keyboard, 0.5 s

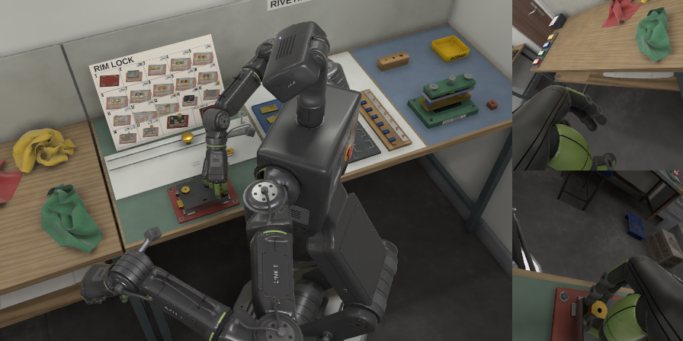R -131 1296 1026, 1 100 1, -6 1 -100, 12, tips 16 33 123, 24 55 125, 6 65 126, -9 40 58, -21 40 53. L -341 1068 555, 0 100 1, 92 1 -39, 36, tips 15 -21 125, 24 -72 126, 6 -72 126, -10 -40 66, -22 -39 60. Base. Camera 2169, -2 76 65, 100 2 0

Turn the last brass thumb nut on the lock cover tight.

R> d1 s3 e55 x12 index 0 -1 0 ring -1 2 -2 L> a1
